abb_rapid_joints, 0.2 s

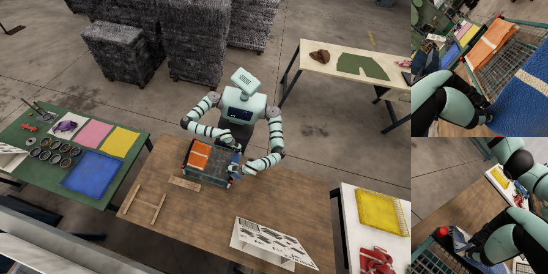R joints 89 44 -63 114 114 -70 18, 382 39 1046, 0 0 -100, 1 100 0, 2, tips 13 27 105, 17 41 105, 3 43 104. L joints 79 34 -40 73 125 -101 -9, 554 40 1046, 0 0 -100, -1 100 0, 0, tips 12 -27 105, 18 -40 105, 2 -39 106. Torso joints 248. Base. Camera 992 -32 2125, -51 -14 -85, -29 96 2
T_ROB_R: MoveAbsJ [89.3,44.4,-63.5,113.9,114.2,-70.0,17.7], vmax, fine, tool0;
T_ROB_R: g_MoveTo 2.3;
T_ROB_R: Set_thumb [12.7,26.8,105.0];
T_ROB_R: Set_index [17.3,40.7,105.0];
T_ROB_R: Set_middle [3.5,42.8,104.3];
T_ROB_L: MoveAbsJ [78.5,34.0,-39.8,73.2,124.6,-100.9,-8.5], vmax, fine, tool0;
T_ROB_L: g_MoveTo 0.0;
T_ROB_L: Set_thumb [11.7,-27.2,105.0];
T_ROB_L: Set_index [17.6,-40.4,104.9];
T_ROB_L: Set_middle [1.9,-39.1,105.6];
Set_torso [247.6];
Set_base [0.0,0.0,0.0];

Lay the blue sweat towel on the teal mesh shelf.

T_ROB_R: MoveAbsJ [87.6,46.9,-63.0,115.5,114.7,-70.0,16.1], vmax, fine, tool0;
T_ROB_R: g_MoveTo 0.0;
T_ROB_R: Set_thumb [15.4,51.2,95.4];
T_ROB_R: Set_index [16.0,25.8,98.1];
T_ROB_R: Set_middle [3.7,38.0,101.7];
T_ROB_L: MoveAbsJ [78.9,32.0,-40.4,72.3,122.8,-99.6,-8.6], vmax, fine, tool0;
T_ROB_L: Set_thumb [14.9,-51.3,95.9];
T_ROB_L: Set_index [15.8,-25.4,97.6];
T_ROB_L: Set_middle [4.1,-31.8,101.8];
